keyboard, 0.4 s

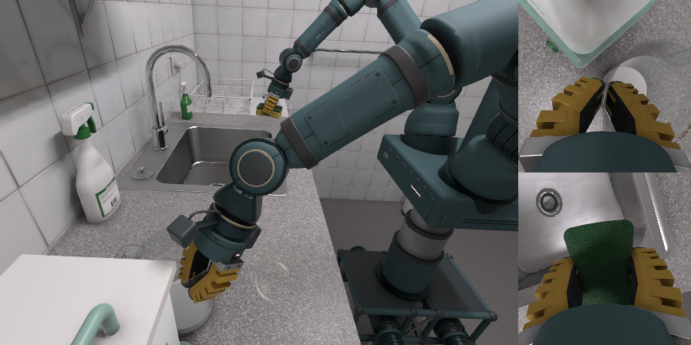R 54 339 1056, -33 94 8, 23 0 97, 48. L -73 341 253, -43 86 -27, -63 -7 77, 1. Camera 1376, 2 52 86, 100 -4 0

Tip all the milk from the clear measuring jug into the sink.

R> x3 L> d2 r15 w6 x1
